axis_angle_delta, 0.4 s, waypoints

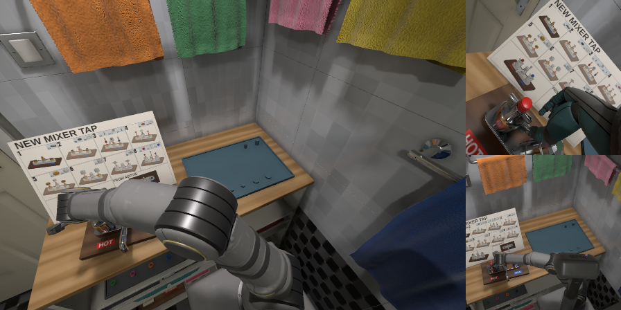R 455 331 96, 3 1 -100, 100 -1 3, 14, tips 13 20 104, 13 56 105, 5 36 62. Base. Camera 13 123 623, 65 -32 -69, -45 -90 0

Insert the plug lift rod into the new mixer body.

position: 0.0 0.1 -2.1; rotation: 0.48 -0.27 0.83 0.1; gripper: 1.4; thumb: 0.0 0.1 -0.1; index: 0.0 0.2 0.0; middle: 0.0 -0.1 0.0
base: 0.0 0.0 0.0
